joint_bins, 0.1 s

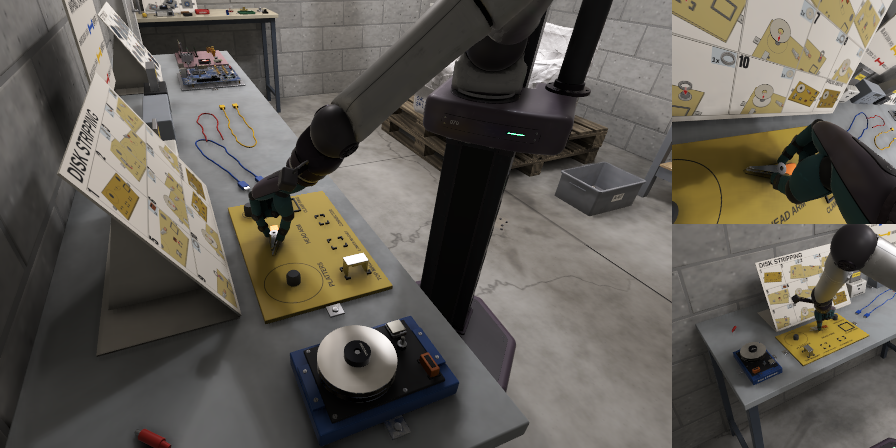R joints -16 62 -46 103 11 16 68, 494 -247 24, 0 0 -100, 9 -100 0, 4, tips 16 34 124, 16 60 125, 7 45 63, -10 43 56, -22 42 50. Torso joints 757. Base. Camera 966 131 451, -73 -39 -56, -48 88 2

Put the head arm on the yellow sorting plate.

128 128 128 128 128 128 128 15 128 125 129 128 131 129 128 128 128 128 128 128 128 128 128 128 128 128 128
